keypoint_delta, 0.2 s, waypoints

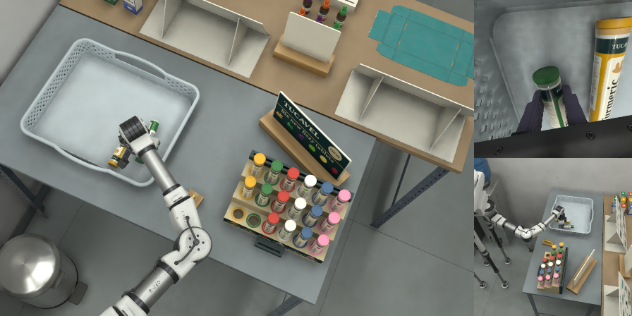R -180 1615 657, 4 99 14, -96 0 27, 28. Base. Camera 2494, 7 93 37, 100 -7 0

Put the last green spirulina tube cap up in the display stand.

R501466499474500509528500493 B500500500
